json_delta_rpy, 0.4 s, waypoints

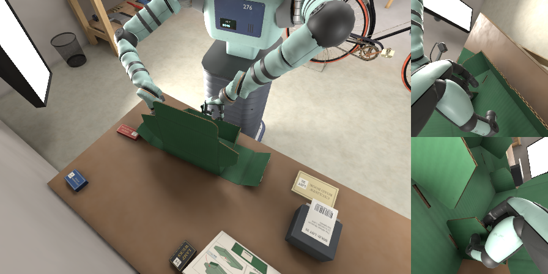R 516 -104 42, 38 -1 -92, 3 100 0, 0, tips 16 29 90, 16 41 91, 5 39 51. L 391 18 97, 30 -1 -95, 4 100 0, 29, tips 13 -11 96, 13 -67 95, 5 -36 62. Base. Camera 878 252 761, -49 -27 -83, -42 90 -5

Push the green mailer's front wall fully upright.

{"right": {"position": {"x": -0.7, "y": -0.6, "z": -12.7}, "rotation": {"roll": -0.3, "pitch": 0.4, "yaw": 0.0}, "grip": 0.01, "thumb": {"thumb_x": 1.0, "thumb_y": 18.0, "thumb_z": -10.8}, "index": {"index_x": 3.5, "index_y": -13.5, "index_z": -11.7}, "middle": {"middle_x": 0.2, "middle_y": -0.6, "middle_z": 2.1}}, "left": {"position": {"x": -43.2, "y": -0.2, "z": -63.0}, "rotation": {"roll": -0.5, "pitch": -9.7, "yaw": -0.2}, "grip": 0.37, "thumb": {"thumb_x": 0.0, "thumb_y": -0.6, "thumb_z": -4.7}, "index": {"index_x": 0.0, "index_y": 0.2, "index_z": -3.8}, "middle": {"middle_x": -0.9, "middle_y": -0.2, "middle_z": 0.5}}}
